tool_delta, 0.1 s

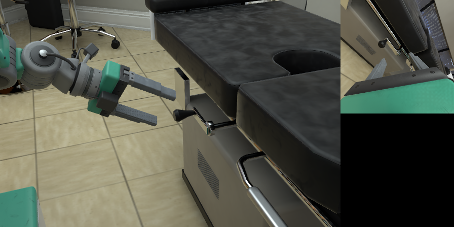R -38 403 746, 87 47 16, 50 -83 -25, 77. Camera 896, -2 49 87, 100 4 0

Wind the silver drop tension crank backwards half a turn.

R527457518488516483492
